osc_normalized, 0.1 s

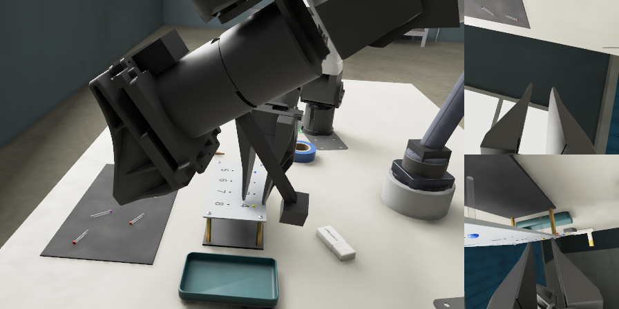R 273 50 59, 37 73 -58, -90 43 -3, 24. L 419 190 156, 74 -36 -57, 38 92 -8, 24. Camera 389 525 350, -15 -89 -43, -99 15 5

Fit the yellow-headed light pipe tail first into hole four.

[0.033, -0.040, 0.050, -0.119, -0.041, 0.023, 0.36, 0.000, 0.000, 0.000, 0.000, 0.000, 0.000, 0.36]
